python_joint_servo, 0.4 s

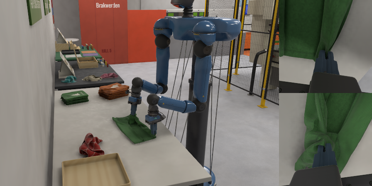R joints -22 -6 123 -4 -109 -95, 391 -106 87, 15 0 -99, 90 42 14, 3. L joints -15 -6 114 1 -111 -74, 370 134 37, -5 0 -100, -100 -1 5, 4. Torso joints 697. Base. Camera 1197 1412 800, -47 -83 -31, -87 49 0
right.servo_j([-0.379, -0.107, 2.150, -0.064, -1.900, -1.650])
right.gripper.move(0.003)
left.servo_j([-0.267, -0.107, 1.997, 0.012, -1.936, -1.293])
left.gripper.move(0.004)
torso.move(0.697)
base.move(0.000, 0.000, 0.000)

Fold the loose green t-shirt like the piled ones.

right.servo_j([-0.350, -0.006, 1.991, -0.030, -1.962, -1.566])
right.gripper.move(0.001)
left.servo_j([-0.254, -0.067, 1.941, 0.025, -1.959, -1.302])
left.gripper.move(0.001)
